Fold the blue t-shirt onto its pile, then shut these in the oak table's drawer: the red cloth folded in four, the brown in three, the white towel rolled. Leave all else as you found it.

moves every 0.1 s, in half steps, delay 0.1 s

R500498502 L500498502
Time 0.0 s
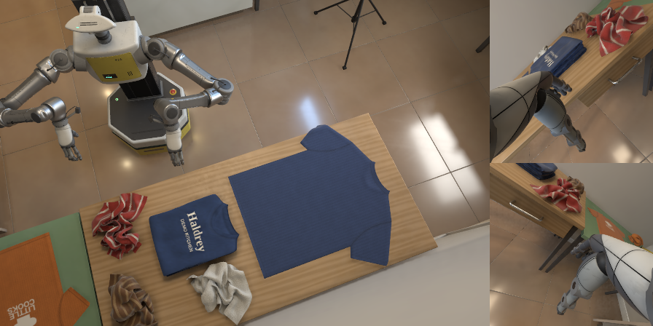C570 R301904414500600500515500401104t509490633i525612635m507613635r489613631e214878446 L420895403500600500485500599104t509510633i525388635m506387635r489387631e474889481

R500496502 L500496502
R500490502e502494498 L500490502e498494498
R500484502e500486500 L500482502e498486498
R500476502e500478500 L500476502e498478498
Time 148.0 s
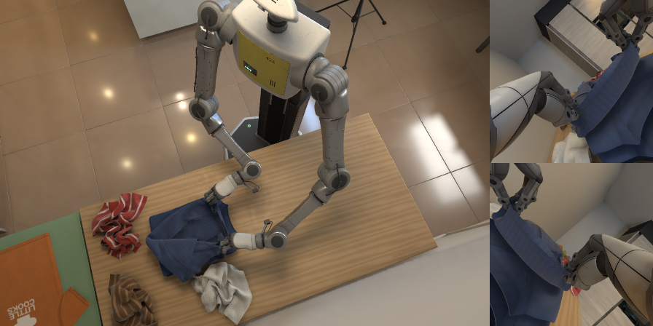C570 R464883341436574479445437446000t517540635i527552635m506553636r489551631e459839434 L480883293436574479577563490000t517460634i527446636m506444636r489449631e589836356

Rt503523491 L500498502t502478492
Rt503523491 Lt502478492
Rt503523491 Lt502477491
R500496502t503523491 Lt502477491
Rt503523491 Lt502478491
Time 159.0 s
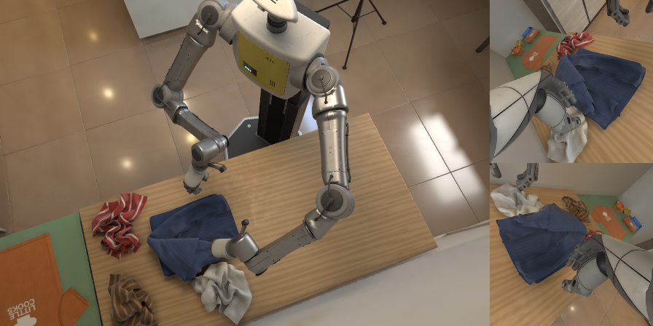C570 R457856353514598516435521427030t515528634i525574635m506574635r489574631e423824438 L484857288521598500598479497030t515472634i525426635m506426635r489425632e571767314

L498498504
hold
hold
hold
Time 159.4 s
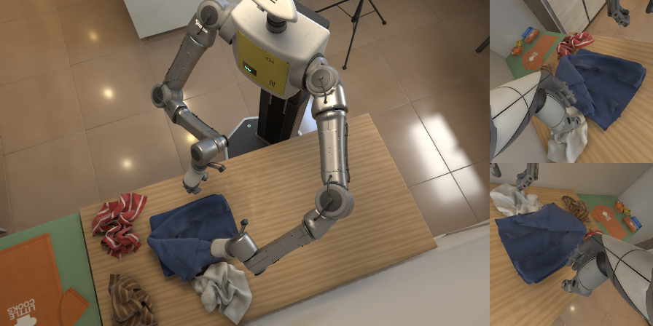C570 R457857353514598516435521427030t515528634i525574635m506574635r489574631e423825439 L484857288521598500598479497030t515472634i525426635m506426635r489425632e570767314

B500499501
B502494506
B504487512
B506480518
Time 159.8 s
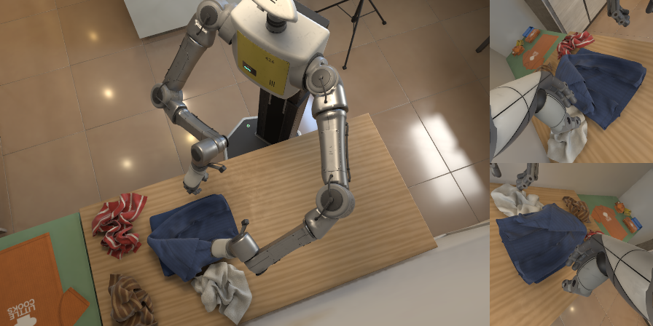C570 R457857353513598516436521426030t515528634i525574635m506574635r489574631e422825438 L485857288520598500598480498030t515472634i525426635m506426635r489425632e570767314

B509474524
B511469530
B513463535
B515457540
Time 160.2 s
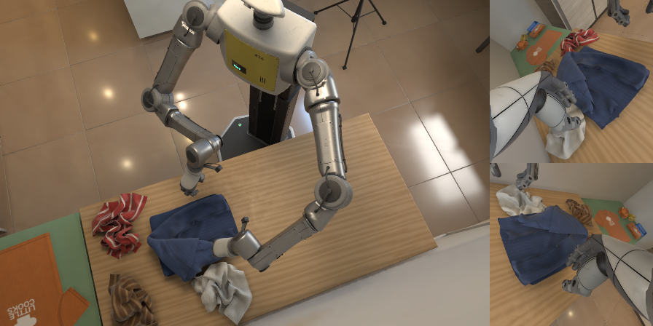C570 R453857351512598517442521421030t515528634i525574635m506574635r489574631e413825434 L486857289521598502598479506030t515472634i525426635m506426635r489425632e570767321

B517452545
B519448549
B521444553
B522440556
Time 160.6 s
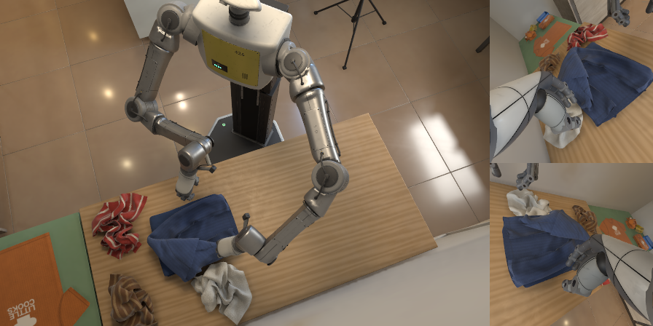C570 R448857347510598518454521414030t515528634i525574635m506574635r489574631e398825424 L489857290520598504596479520030t515472634i525426635m506426635r489425632e568767333

B523438559
B524436561
B525435563
B525433564
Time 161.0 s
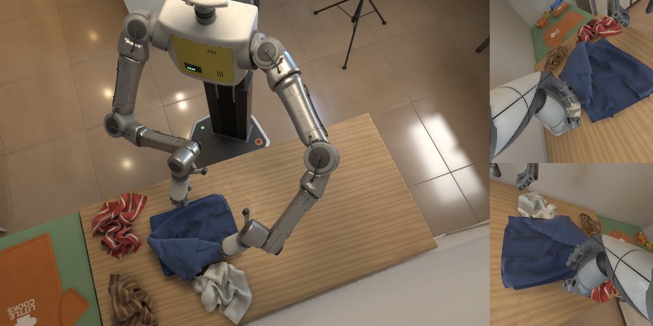C570 R442857341506598520470521407030t515528634i525574635m506574635r489574631e379824408 L493857293519598508590479537030t515472634i525426635m506426635r489425632e563767349

B525433564
B525433563
B525435562
B524437560
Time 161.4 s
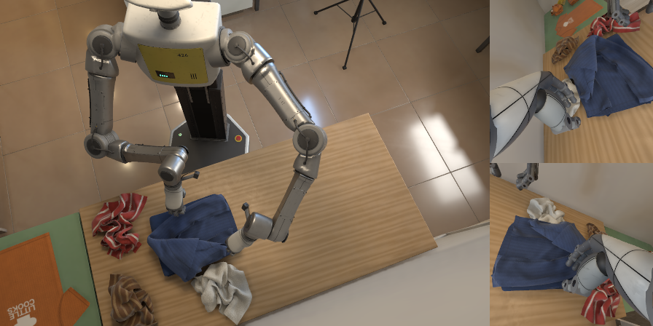C570 R438857333502598521489521403030t515528634i525574635m506574635r489574631e363824386 L497857296517598512581479554030t515472634i525426635m506426635r489425632e554767365

B523439558
B521441555
B520445553
B518450548
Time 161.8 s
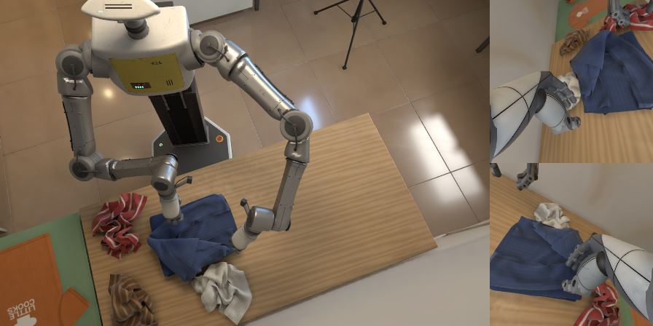C570 R435857326499598521506521402030t515528634i525574635m506574635r489574631e351824364 L500857299515598515571479568030t515472634i525426635m506426635r489425632e544767378

B517454544
B515458539
B512464534
B510470528
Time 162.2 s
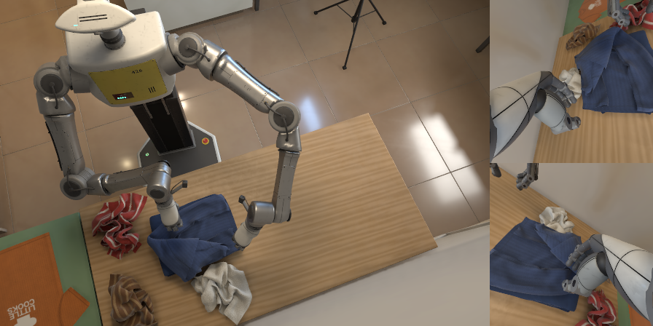C570 R434857320496598521519521404030t515528634i525574635m506574635r489574631e346825346 L501857302513598516561479576030t515472634i525426635m506426635r489425632e535767386

B508476522
B506483516
B503490510
B501495504
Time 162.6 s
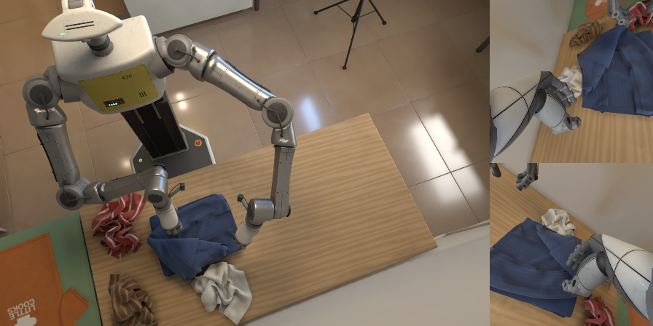C570 R433857317495598520525521405030t515528634i525574635m506574635r489574631e343825337 L502857303512598517556479580030t515472634i525426635m506426635r489425632e529767390

hold
hold
hold
hold
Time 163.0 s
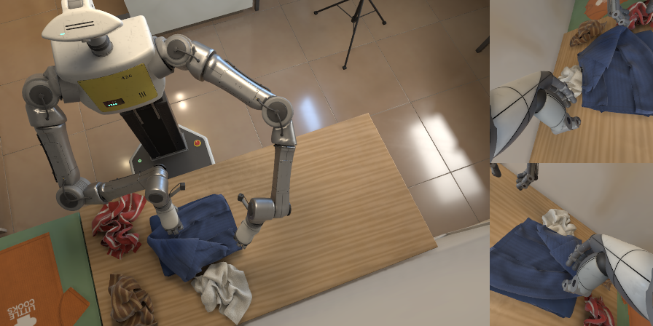C570 R433857317495598520525521405030t515528634i525574635m506574635r489574631e343825336 L502857304512598517556479580030t515472634i525426635m506426635r489425632e528767390

hold
R475496477498488498500 L480492496500496500500
R455494456496474498500 L465486492500494498500
R444494447496468498500 L455482489502492498500
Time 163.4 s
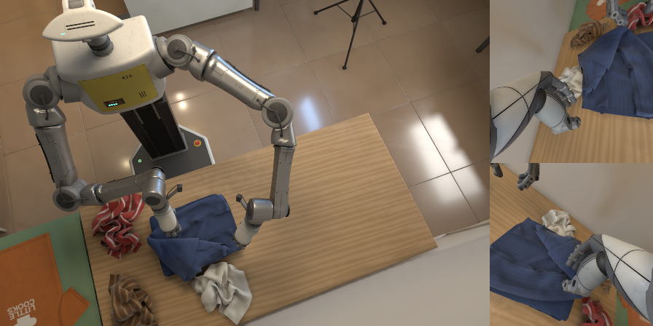C570 R430857313494598519531520407030t515528634i525574635m506574635r489574631e340824335 L500856303511598517555479581030t515472634i525426635m506426635r489425632e528766389

R442494445498468496500 L453484488502492498500
R446494445498470496500 L457484487500492498500
R448492447497470496500 L461484489502492500500
R448492447497470496500 L461484491502492500500
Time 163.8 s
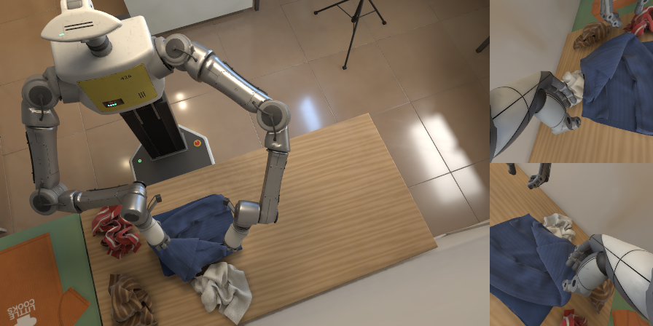C570 R419856301492598515553517417030t515528634i525574635m506574635r489574631e324818331 L491853300511597519549478584030t515472634i525426635m506426635r489425632e525762384

R448494447496470498500e439460485 L459484489500492498500
R446494447496470498500 L459486489500492498500
R446492447497470496500 L457484489502494500500
R446494447498470496500 L459484489502494498500
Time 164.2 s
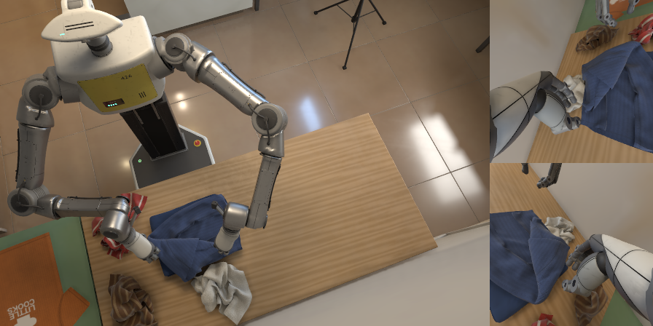C570 R407855289491599510572514432030t515528634i525574635m506574635r489574631e311810328 L482850297510597521544476587030t515472634i525426635m506426635r489425632e521758379

R448494447498470496500 L459484489502492498500
R448494445497472496500e483480494 L457486491502492500500e461460459
R448492447496472498500e473460491 L459486491500492500500e444430449
R446494449496470498500 L461482487500492498500e435428450
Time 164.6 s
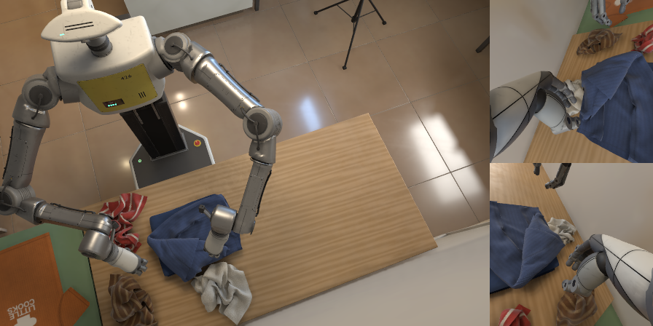C570 R396854277491599507586511450030t515528634i525574635m506574635r489574631e301803327 L473848294509597523539475589030t515472634i525426635m506426635r489425632e515752372

R450492450497472496500 L463484490500492498500e439448456
R469496470498484498500 L478490495e463474475
hold
hold
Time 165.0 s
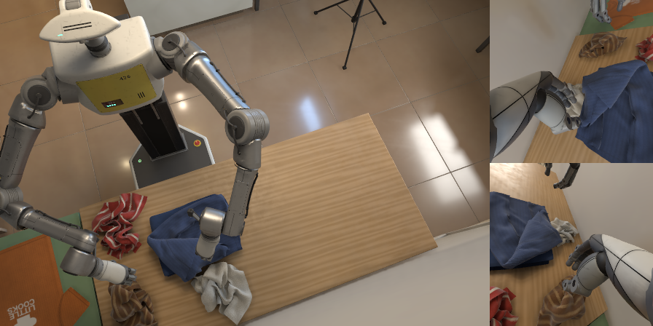C570 R388853267493600504593508464030t515528634i525574635m506574635r489574631e297794325 L466845292510597524535474590030t515472634i525426635m506426635r489425632e504738364

hold
hold
hold
R500498504500498500500 L500498504
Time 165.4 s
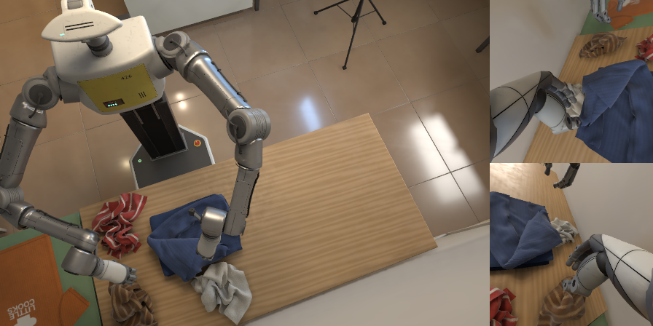C570 R388853268492600503593509464030t515528634i525574635m506574635r489574631e297794325 L467845292509597524535474590030t515472634i525426635m506426635r489425632e504738364

R501498506 L501498506
hold
hold
hold
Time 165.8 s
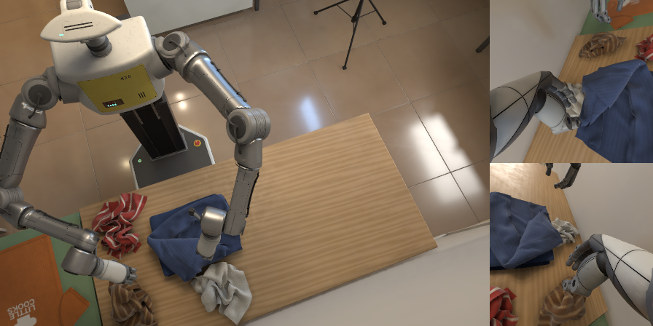C570 R388853268492600503593509465030t515528634i525574635m506574635r489574631e297794325 L467845292509597524535474590030t515472634i525426635m506426635r489425632e504738365

hold
hold
L496498503500502502500
L488496503499504506500
L481496504497506510500e506518501
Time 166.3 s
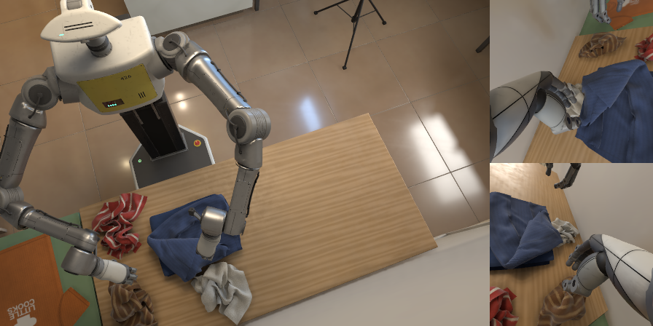C570 R388853268492600503593509465030t515528634i525574635m506574635r489574631e297794325 L467845292509597524536475590030t515472634i525426635m506426635r489425632e504738365

L475494503495508511500e508516503
L472492501492510515500e515524508
L468488498490512519500e521534511
L466484496487514521500e524534515
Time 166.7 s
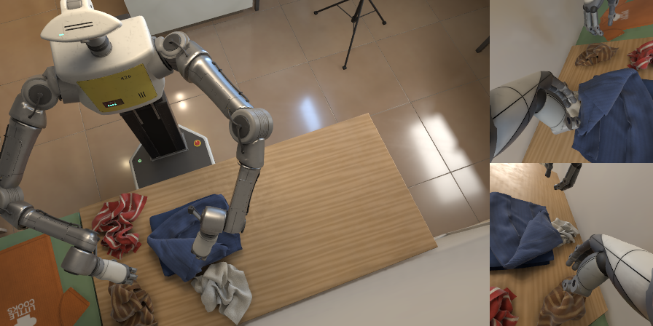C570 R388853268492600503593509465030t515528634i525574635m506574635r489574631e297794325 L461844292502598520543481588030t515472634i525426635m506426635r489425632e506740366

L466480494483512520500e524538515
L473476489479510522500e528542519
L480472485477510521500e531546524
L490468481474508519500e531544526
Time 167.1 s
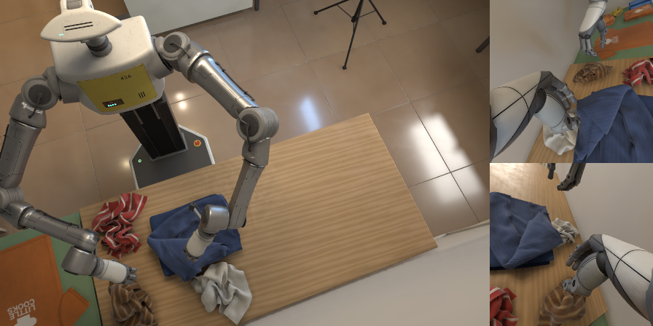C570 R388853268492600503593509465030t515528634i525574635m506574635r489574631e297794325 L454840289489599509553499585030t515472634i525426635m506426635r489425632e512746370

L505464476470504517500e535544530
L521464474468498512500e536546535
L537466474469494508500e536546537
L555472476470492502500e534546538
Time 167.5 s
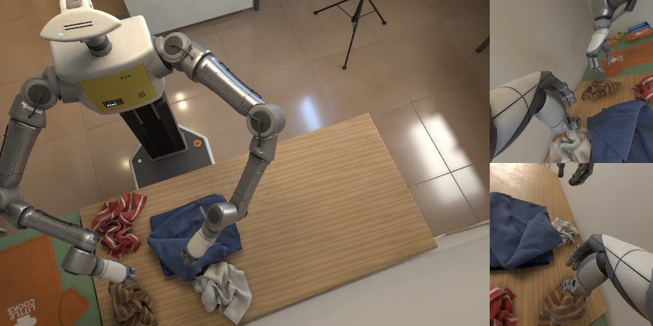C570 R388853268492600503593509465030t515528634i525574635m506574635r489574631e297794325 L454833283478597489555522581030t515472634i525426635m506426635r489425632e519753377

L571476480472488497500e533544542
L582486490477486491500e531540546
L591500501482486486500e529536546
L595506511488488482500e528534552
